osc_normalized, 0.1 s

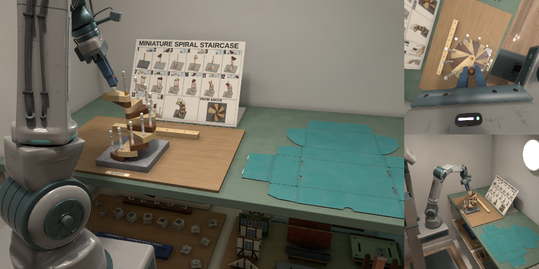R 491 88 242, 13 -31 -94, -92 -38 0, 15. Camera -319 -363 511, 87 23 -44, 23 -97 -3

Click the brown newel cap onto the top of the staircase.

[0.000, -0.011, -0.002, 0.000, 0.000, 0.000, 0.98]
